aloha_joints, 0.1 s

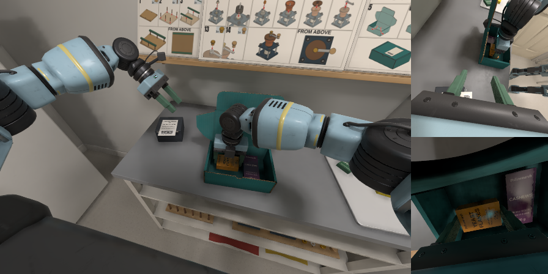R joints 113 3 -106 71 97 -76 63, 530 18 50, 0 -1 -100, 7 -100 1, 83. L joints 120 46 -94 70 133 -76 -66, 598 239 234, 3 -67 -74, -100 -6 2, 55. Torso joints 447. Base. Head 14 44. Camera 170 19 515, 70 17 -69, 24 -97 0
[2.095, 0.811, -1.645, 1.222, 2.322, -1.324, -1.157, 0.50, 1.975, 0.055, -1.855, 1.235, 1.689, -1.322, 1.091, 0.75, 0.447, 0.000, 0.000, 0.000, 0.242, 0.761]

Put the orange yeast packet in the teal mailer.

[2.092, 0.811, -1.646, 1.221, 2.322, -1.323, -1.158, 0.50, 1.946, 0.045, -1.888, 1.218, 1.678, -1.279, 1.086, 0.70, 0.448, 0.000, 0.000, 0.000, 0.239, 0.761]
